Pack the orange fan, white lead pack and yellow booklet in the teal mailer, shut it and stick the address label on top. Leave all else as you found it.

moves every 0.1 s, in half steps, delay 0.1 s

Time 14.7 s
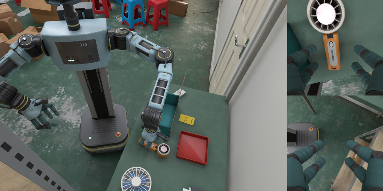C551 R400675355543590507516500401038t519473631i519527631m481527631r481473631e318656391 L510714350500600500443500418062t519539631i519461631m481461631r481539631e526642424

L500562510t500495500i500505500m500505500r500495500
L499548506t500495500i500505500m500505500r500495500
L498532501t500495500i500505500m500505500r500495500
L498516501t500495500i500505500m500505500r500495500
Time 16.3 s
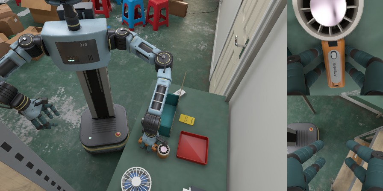C551 R400675355543590507516500401038t519473631i519527631m481527631r481473631e318656391 L510726352500600500443500418029t519520631i519475631m481478631r481523631e525647423

L498466501500504500500
L495432496500520500500
L488402494498542501500
L479380506500562500500
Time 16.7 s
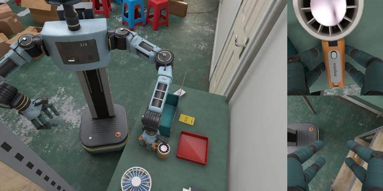C551 R400675355543590507516500401038t519473631i519527631m481527631r481473631e318656391 L510719351500600500438500422029t519520631i519475631m481478631r481523631e526645424

L475374524500576500500
L485384557500582500500
L501404590500586500500
R500498503 L517428618500586500500
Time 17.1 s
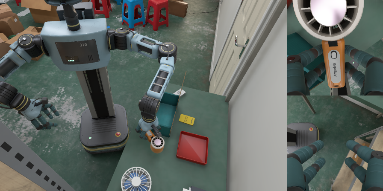C551 R400675355543590507516500401038t519473631i519527631m481527631r481473631e318656391 L507698357500600499410499457029t519520631i519475631m481478631r481523631e529638429

L528448629502586499500
L541470632502584499500
L549488631502580499500
L558506629503560500500
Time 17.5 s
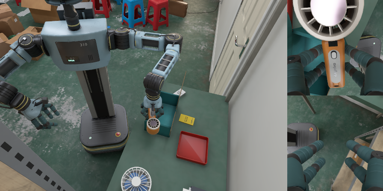C551 R400675355543590507516500401038t519473631i519527631m481527631r481473631e318656391 L513690379500600499400500508029t519520631i519475631m481478631r481523631e538637449

L562516624503538500500
L556522603
L543520580
L525512546
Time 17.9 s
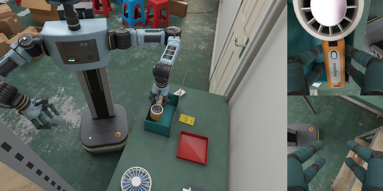C551 R400675355543590507516500401038t519473631i519527631m481527631r481473631e318656391 L523692399500600499405500531029t519520631i519475631m481478631r481523631e540641472

L510504523
hold
hold
L498498501
